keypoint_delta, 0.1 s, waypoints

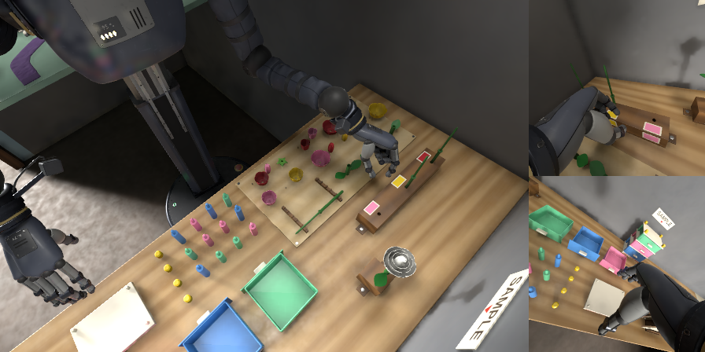R -418 528 138, 0 100 0, 54 0 -84, 96, tips 15 -12 123, 21 106 124, 4 106 125, -13 107 122, -28 104 102. L 237 645 382, 11 86 -49, -98 18 10, 11, tips 15 -28 124, 15 -66 125, 6 -43 74, -10 -40 66, -22 -39 59. Base. Camera 742, -8 85 52, 100 10 0

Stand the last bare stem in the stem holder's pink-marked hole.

R501500500 L480495479500515532508511524t500500500i500499501m500500499l500500500 B500500500
